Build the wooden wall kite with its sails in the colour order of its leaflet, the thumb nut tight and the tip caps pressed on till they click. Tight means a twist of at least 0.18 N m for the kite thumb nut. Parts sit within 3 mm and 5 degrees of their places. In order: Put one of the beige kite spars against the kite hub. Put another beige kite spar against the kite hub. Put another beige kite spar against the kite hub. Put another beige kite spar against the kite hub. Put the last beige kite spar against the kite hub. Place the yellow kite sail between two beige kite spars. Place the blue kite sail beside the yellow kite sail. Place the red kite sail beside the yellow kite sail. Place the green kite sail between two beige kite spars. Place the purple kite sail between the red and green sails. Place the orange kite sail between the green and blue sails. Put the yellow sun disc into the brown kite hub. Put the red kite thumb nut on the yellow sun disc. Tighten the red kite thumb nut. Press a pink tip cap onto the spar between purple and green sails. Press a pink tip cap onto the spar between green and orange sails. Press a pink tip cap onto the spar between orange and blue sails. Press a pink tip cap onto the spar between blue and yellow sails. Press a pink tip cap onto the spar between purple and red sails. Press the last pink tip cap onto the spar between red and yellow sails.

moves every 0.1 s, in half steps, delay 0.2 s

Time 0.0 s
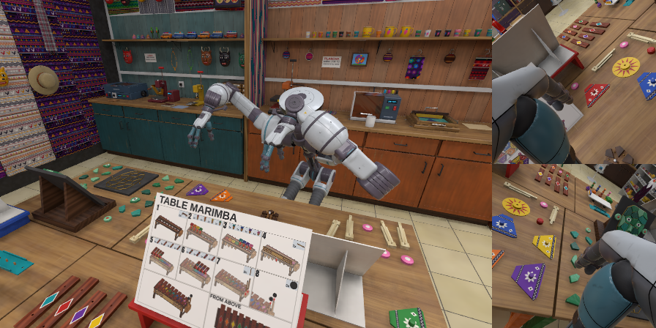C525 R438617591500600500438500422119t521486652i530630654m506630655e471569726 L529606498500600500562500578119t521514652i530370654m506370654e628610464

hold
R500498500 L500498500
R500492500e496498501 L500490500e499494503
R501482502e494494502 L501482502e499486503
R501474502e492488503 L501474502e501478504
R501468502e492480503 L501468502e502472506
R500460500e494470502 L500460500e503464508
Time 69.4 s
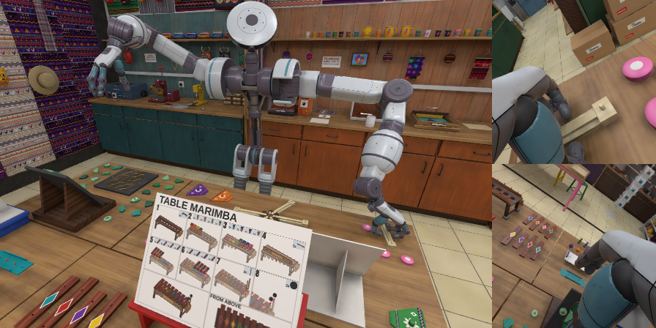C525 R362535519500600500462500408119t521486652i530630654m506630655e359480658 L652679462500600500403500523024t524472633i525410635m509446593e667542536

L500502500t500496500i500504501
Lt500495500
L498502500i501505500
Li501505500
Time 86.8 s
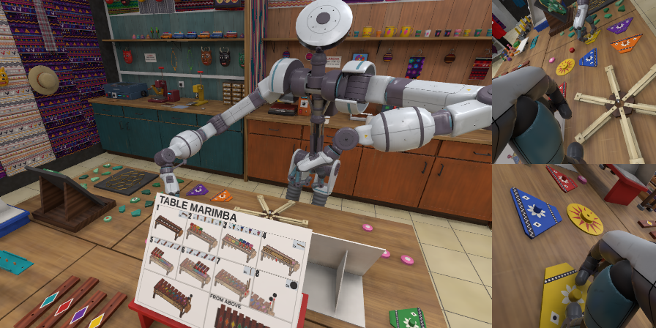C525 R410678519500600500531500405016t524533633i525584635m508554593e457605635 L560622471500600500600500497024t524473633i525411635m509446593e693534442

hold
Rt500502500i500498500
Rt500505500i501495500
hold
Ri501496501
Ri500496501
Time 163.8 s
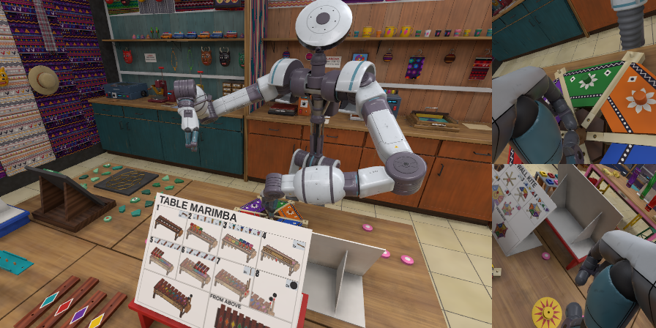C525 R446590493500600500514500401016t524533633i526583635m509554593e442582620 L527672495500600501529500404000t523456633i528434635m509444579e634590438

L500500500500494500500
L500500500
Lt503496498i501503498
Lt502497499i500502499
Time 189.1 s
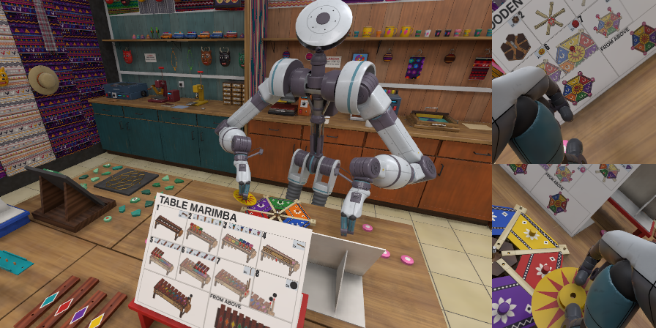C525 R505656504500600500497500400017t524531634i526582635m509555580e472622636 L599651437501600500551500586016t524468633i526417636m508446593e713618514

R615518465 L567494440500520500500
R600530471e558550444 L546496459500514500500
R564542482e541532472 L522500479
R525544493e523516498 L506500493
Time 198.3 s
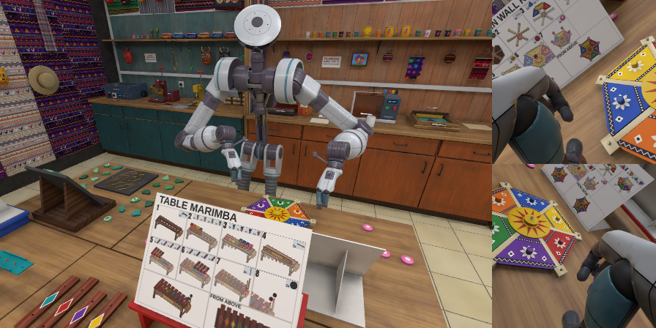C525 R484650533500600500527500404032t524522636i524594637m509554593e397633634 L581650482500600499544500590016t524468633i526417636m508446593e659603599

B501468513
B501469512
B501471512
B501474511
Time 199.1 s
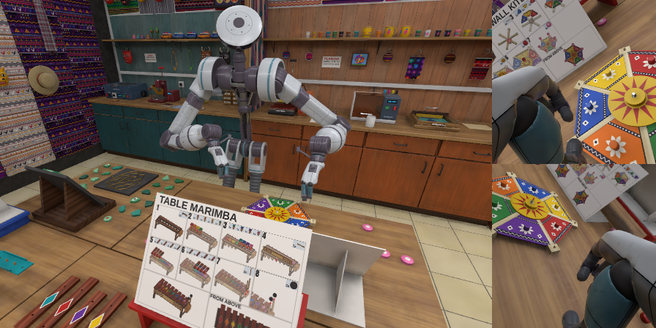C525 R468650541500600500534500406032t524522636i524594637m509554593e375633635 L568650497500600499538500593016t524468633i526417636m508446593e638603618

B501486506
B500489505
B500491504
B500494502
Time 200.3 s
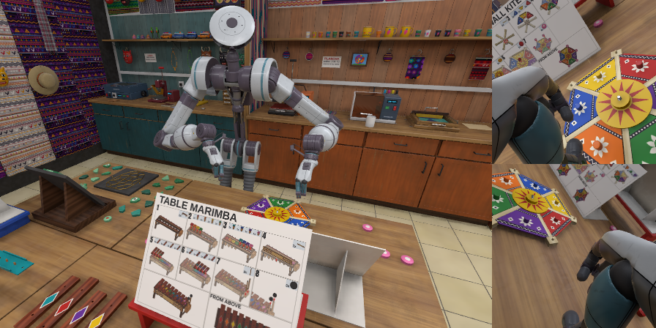C525 R463650543500600500536500407032t524522636i524594637m509554593e368633635 L564650502500600500536500593016t524468633i526417636m508446593e632603624

R412500530 L398508490t500507500i499493499
R390500538 L376508488t500505500
R380500542 L366508487
R380502544e406412596 L366510488e424570428
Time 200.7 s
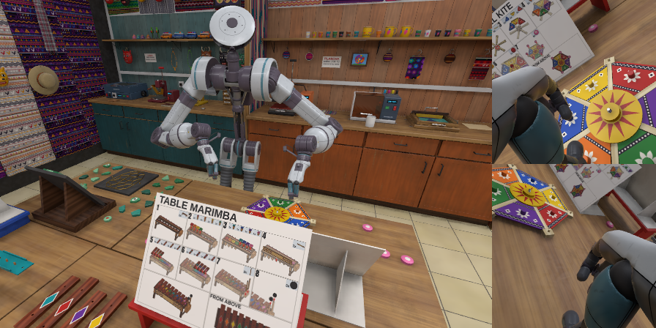C525 R449650548499600500536500407032t524522636i524594637m509554593e355625648 L548651500500600500536500593024t524473633i525410635m508446593e626611613

R382500542 L366512488
R382500542 L366512485
R382500542 L366512487
R380500542 L366510487
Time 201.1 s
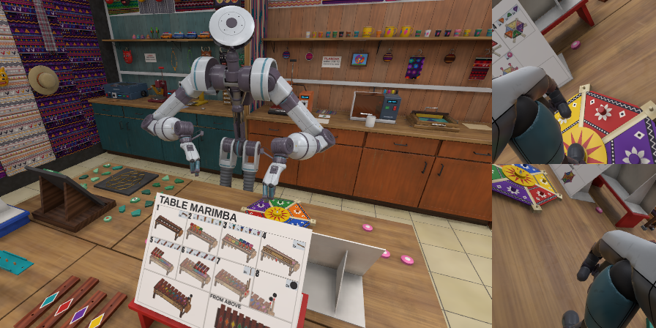C525 R424650557499600500536500407032t524522636i524594637m509554593e336605668 L520654498501600500536500593026t524474633i525409635m508446593e608625598

R380500542 L366510487
R380500542 L366510487
R382500542 L366510487
R384500542 L366510487
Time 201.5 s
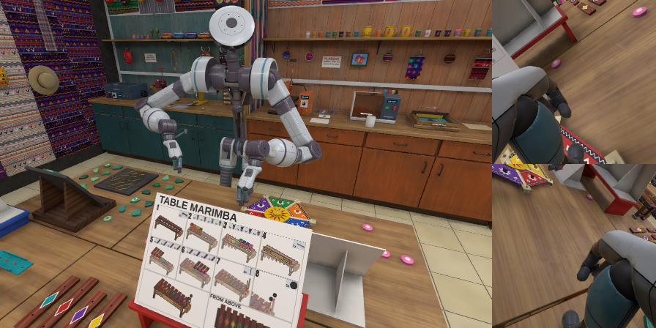C525 R399650566499600500536500407032t524522636i524594637m509554593e324578686 L491656495500600500536500593026t524474633i525409635m508446593e584637586

R388502540 L368512487
R396500536 L368512487
R418500528 L366510487
R444500520 L366510487
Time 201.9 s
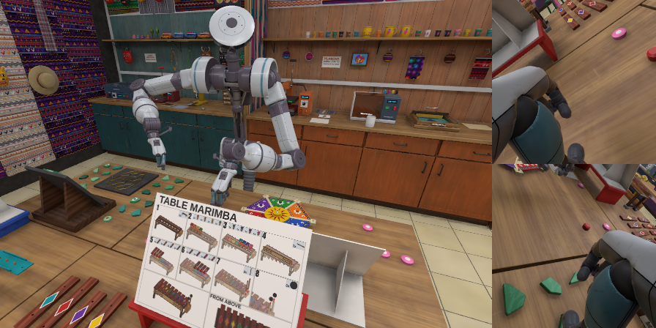C525 R373650576500600500536500407032t524522636i524594637m509554593e320551695 L460658492501600500536500593026t524474633i525409635m508446593e559643578

R472502510 L368514487
L368514487e406486456
L372518487e430468434
L384520486e452452416
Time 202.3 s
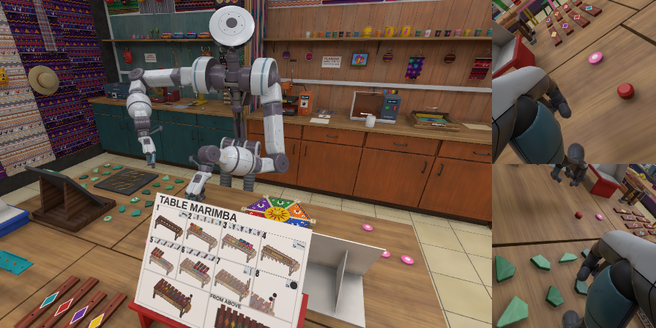C525 R365650578500600500536500407032t524522636i524594637m509554593e319544696 L435660490501600500536499593026t524474633i525409635m508446593e535643570

L418528490e474458432
L456530494e488478466
L484522500
R502498502498500500500
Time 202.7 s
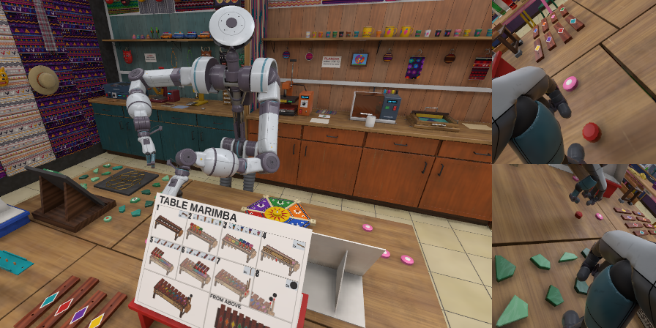C525 R365650578500600501536501407032t524522636i524594637m509554593e319544696 L413665488502600500536500593026t524474633i525409635m508446593e527635557

hold
hold
hold
hold
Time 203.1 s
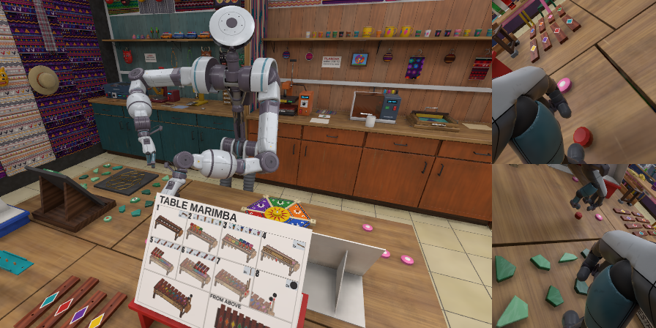C525 R365650578500600500536500407032t524522636i524594637m509554593e319543696 L412667488500600500536500593026t524474633i525409635m508446593e527635557

L500516494
L498528492
L498536494
L498534498
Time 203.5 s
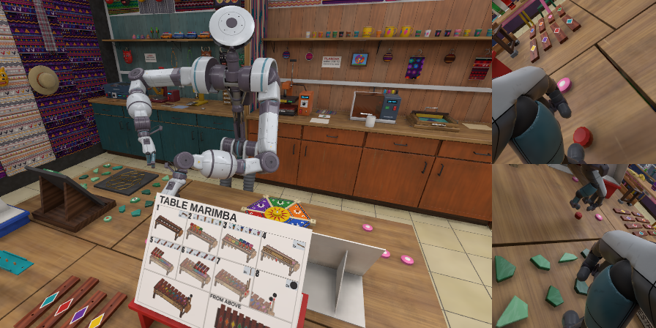C525 R365650578500600500536500407032t524522636i524594637m509554593e319544696 L412669487500600500536500593026t524474633i525409635m508446593e527636557

L500530500
L500520502
L500508500
hold
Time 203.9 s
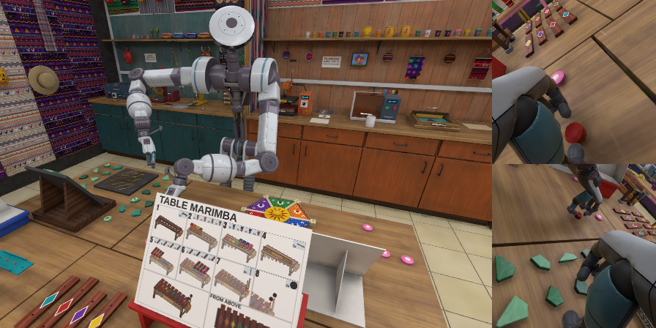C525 R365650578500600500536500407032t524522636i524594637m509554593e319543696 L412675486500600500536500593026t524474633i525409635m508446593e526637559

hold
hold
Lt500496500i500503500
Lt500495500i501505500
hold
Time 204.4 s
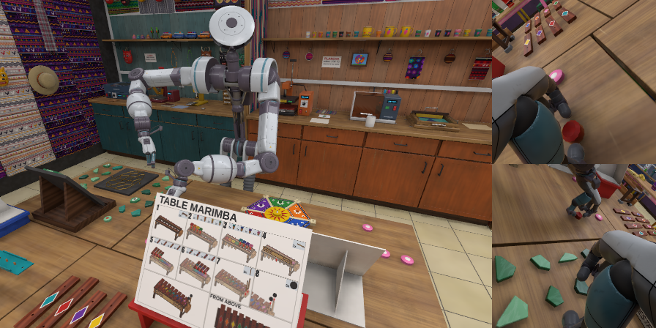C525 R365650578500600500536500407032t524522636i524594637m509554593e319543696 L412676486500600500536500593023t524473633i525411635m508446593e527637559

Lt500497500i501505501
Li500504501
Lt500498500i500505500
Lt500498500i501506500
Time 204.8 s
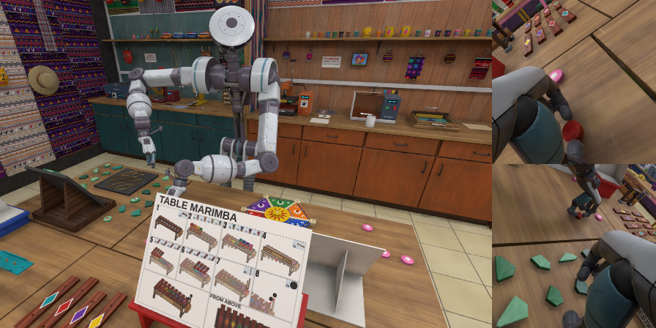C525 R365650578500600500536500407032t524522636i524594637m509554593e319543696 L412676486500600500536500593017t524469633i526416636m508446593e527637559

Lt500497500i501506500
Lt500498499i500503499
Lt501492496i501508495m500500497
Lt501486494i502513493m500501496
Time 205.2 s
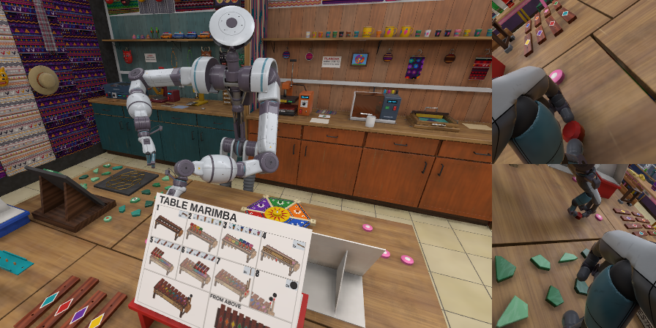C525 R365650578500600500536500407032t524522636i524594637m509554593e319543696 L412676486500600500536500593014t524468634i526420636m508446593e527637559

Lt502485494i503514493m500500496
L502484500t501484494i503516493m500500496
L504456500m500500496
L528436500500504500500t501484494m500500496e530488480
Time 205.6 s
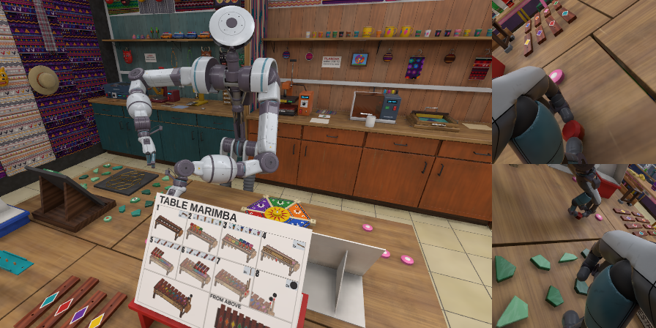C525 R365650578500600500536500407032t524522636i524594637m509554593e319543696 L412675487500600500536500593012t525466633i526420635m508446588e527637559

L568434504500510500500m500500496e574488480
L606450506502516500500
L626470508502520500500i503517492m500500496
L632484507502522500500
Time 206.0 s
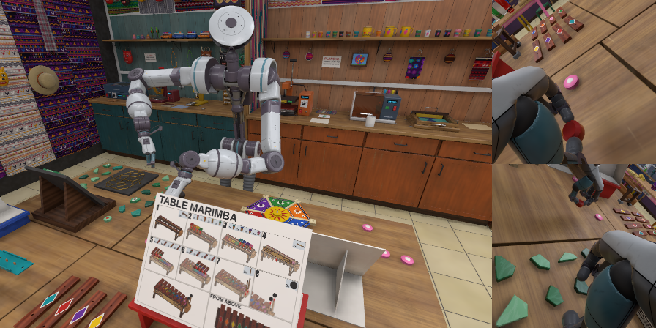C525 R365650578500600500536500407032t524522636i524594637m509554593e319543696 L424663487500600499542501591012t524466633i526420635m508446583e540635556

L632496509502522500500
L632498509502522500500m500498498e644462515
L632500509502520500500e644452517
L634500507502520500500
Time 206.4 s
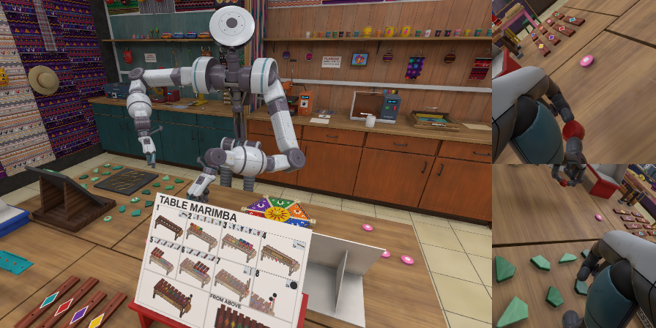C525 R365650578500600500536500407032t524522636i524594637m509554593e319543696 L452661489500600499556501583012t524466633i526420636m508445580e569630559

L634502509504522500500
L634500509502522500500
L632500509502522500500
L632502509502522500500
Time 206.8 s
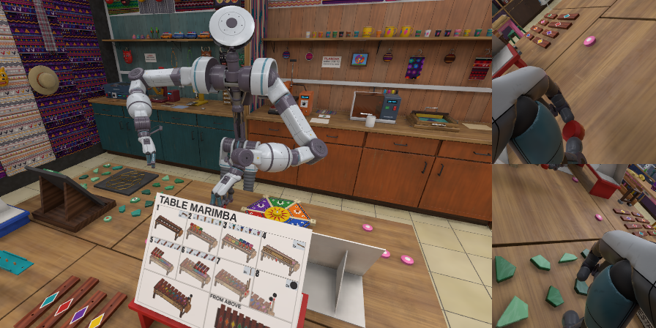C525 R365650578500600500536500407032t524522636i524594637m509554593e319543696 L479660491500600499568501574013t524466633i526420636m508444579e598617564

L634500507502520500500
L634502507504520500500
L632502507504522500500
L630504509502522500500
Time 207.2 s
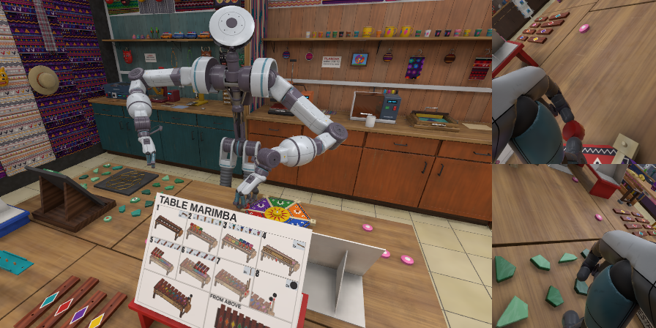C525 R365650578500600500536500407032t524522636i524594637m509554593e319543696 L506660492500600499578500563013t524466633i526420636m508444579e623595570

L626506506502520500500
L604510506502516500500
L572518502502510500500
L538518502502506500500
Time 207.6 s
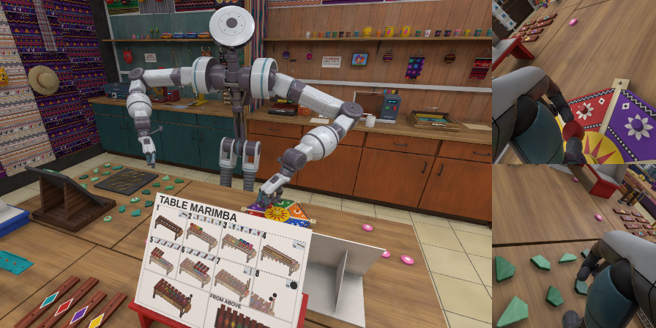C525 R365650578500600500536500407032t524522636i524594637m509554593e319543696 L531662494500600499586500551013t524466633i526420636m508444579e637569574

L516510498
hold
L500500500
hold
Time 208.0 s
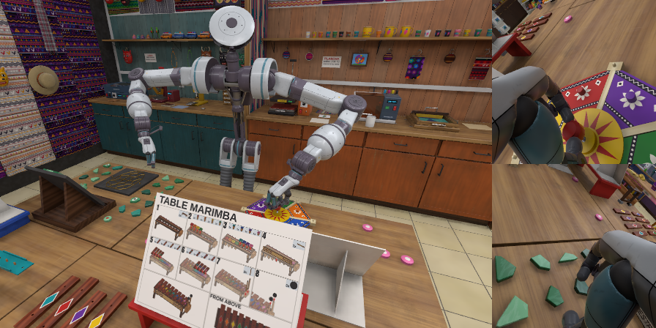C525 R365650578500600500536500407032t524522636i524594637m509554593e319543696 L536664494500600500587500549013t524466633i526420636m508444579e638566574

L500504502
L502512504
L502516504
L502514502
L500512502
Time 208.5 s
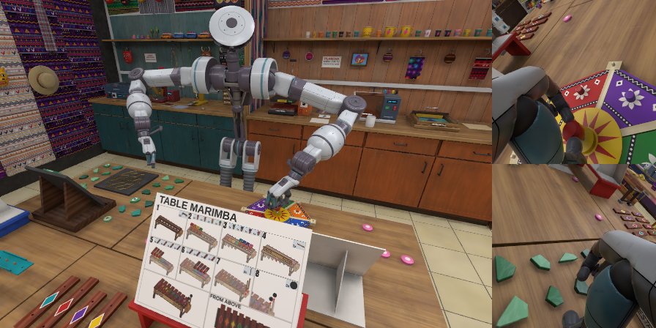C525 R365650578500600500536500407032t524522636i524594637m509554593e319543696 L536666494500600500587500549013t524466633i526420636m508444579e638567575

L500514502
L500512500
L500508500
hold
